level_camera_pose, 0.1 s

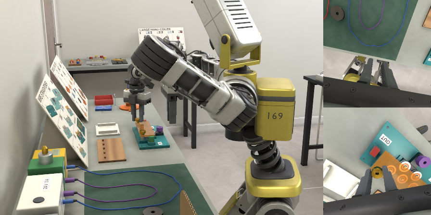R -109 528 1666, 0 100 0, 88 0 -47, 25. L 26 381 1202, 0 100 0, -18 0 98, 21. Base. Camera 1413, 0 28 96, 100 1 0
R473632667500600500588500453025 L507595551500600500482500598021 B500500500

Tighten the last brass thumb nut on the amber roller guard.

R473632667500600500553500415000
